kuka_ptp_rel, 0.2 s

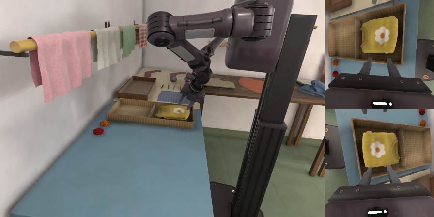R joints 59 82 -107 135 -22 -30 16, 319 -181 129, 34 33 -88, 92 9 39, 44. L joints 85 14 -125 126 -50 -52 101, 302 -11 130, 39 -27 -88, -92 -9 -39, 44. Torso joints 826. Base. Camera 170 994 547, 22 -89 -40, -96 -26 6

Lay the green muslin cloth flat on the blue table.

R: PTP_REL {A1 1.44, A2 1.09, A3 1.16, A4 -0.05, A5 -2.67, A6 2.77, A7 1.15}
R: GRIP(45.6)
L: PTP_REL {A1 2.13, A2 1.93, A3 -0.91, A4 1.66, A5 2.32, A6 1.01, A7 -1.25}
